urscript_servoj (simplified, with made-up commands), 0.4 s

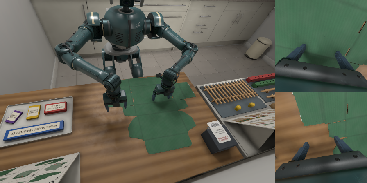R joints 93 30 -93 74 -85 86 -135, 561 -162 69, 1 6 -100, 2 100 6, 85. L joints 81 32 -85 86 82 -89 53, 513 142 15, 0 0 -100, 3 100 0, 100. Torso joints 243. Base. Camera 957 -220 712, -59 25 -77, 27 96 10
right: servoj([1.6164, 0.5285, -1.6213, 1.2909, -1.4878, 1.5021, -2.3642])
right: rq_move(58)
left: servoj([1.4191, 0.5502, -1.4914, 1.5038, 1.4394, -1.5610, 0.9168])
left: rq_move(24)
set_torso([0.243])
set_base([0.000, 0.000, 0.0000])

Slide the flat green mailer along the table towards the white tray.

right: servoj([1.6163, 0.5274, -1.6211, 1.2885, -1.4871, 1.5025, -2.3655])
left: servoj([1.4151, 0.4391, -1.4876, 1.4095, 1.4272, -1.5637, 0.9562])
left: rq_move(23)
